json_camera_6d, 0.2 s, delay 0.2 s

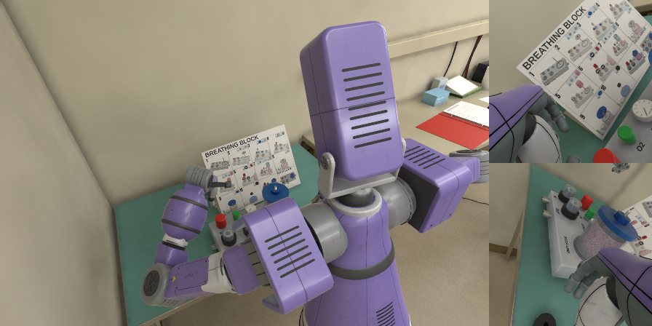R 327 183 1070, 7 79 60, -99 1 11, 50, tips 15 14 124, 24 79 126, 6 79 125, -10 41 66. L -109 134 985, 7 79 61, 5 61 -79, 19, tips 17 -23 107, 17 -70 108, 6 -44 74, -10 -40 66. Base. Camera 910, -7 -79 -61
{"right": {"position": [0.327, 0.183, 1.070], "rotation": [-0.082, 0.608, -0.790, -0.994, 0.009, 0.109], "gripper": 0.050, "thumb": [0.015, 0.014, 0.124], "index": [0.024, 0.079, 0.126], "middle": [0.006, 0.079, 0.125], "ring": [-0.010, 0.041, 0.066]}, "left": {"position": [-0.109, 0.134, 0.985], "rotation": [0.996, -0.085, -0.002, 0.050, 0.605, -0.794], "gripper": 0.019, "thumb": [0.017, -0.023, 0.107], "index": [0.017, -0.070, 0.108], "middle": [0.006, -0.044, 0.074], "ring": [-0.010, -0.040, 0.066]}, "base": [0.000, 0.000, 0.000]}

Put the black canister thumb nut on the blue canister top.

{"right": {"position": [0.329, 0.208, 1.091], "rotation": [-0.082, 0.612, -0.787, -0.994, 0.008, 0.110], "gripper": 0.050, "thumb": [0.015, 0.015, 0.124], "index": [0.024, 0.079, 0.125], "middle": [0.006, 0.079, 0.125], "ring": [-0.010, 0.041, 0.065]}, "left": {"position": [-0.109, 0.134, 0.985], "rotation": [0.996, -0.085, -0.002, 0.050, 0.605, -0.794], "gripper": 0.020, "thumb": [0.017, -0.022, 0.106], "index": [0.017, -0.070, 0.108], "middle": [0.006, -0.044, 0.074], "ring": [-0.010, -0.040, 0.066]}, "base": [0.000, 0.000, 0.000]}
